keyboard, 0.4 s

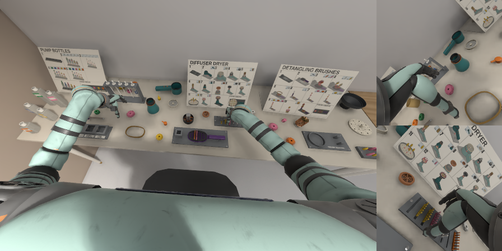R 239 647 437, 0 100 0, 9 0 100, 44, tips 12 0 105, 12 78 105, 5 37 62. L -349 520 410, 0 100 -1, -8 -1 -100, 81, tips 13 10 103, 18 -89 104, 3 -89 105. Base. Camera 722, 0 86 51, 100 0 0

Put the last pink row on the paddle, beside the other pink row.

R> d29 f21 w14 x1
